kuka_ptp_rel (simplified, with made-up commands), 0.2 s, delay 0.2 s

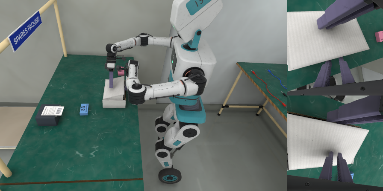R joints 79 23 -80 74 -83 76 42, 533 -20 112, -5 41 -91, -11 91 41, 13. L joints 87 22 -95 108 76 -65 93, 429 -41 99, 17 -33 -93, 6 -94 34, 23. Torso joints 361. Base. Camera 337 1004 927, -3 -76 -65, -99 -4 10

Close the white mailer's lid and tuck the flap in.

R: PTP_REL {A1 -0.47, A2 0.17, A3 -0.20, A4 0.30, A5 -0.27, A6 -0.48, A7 0.01}
R: GRIP(13.1)
L: PTP_REL {A1 0.86, A2 -0.11, A3 -0.12, A4 4.28, A5 -2.68, A6 -1.77, A7 3.99}
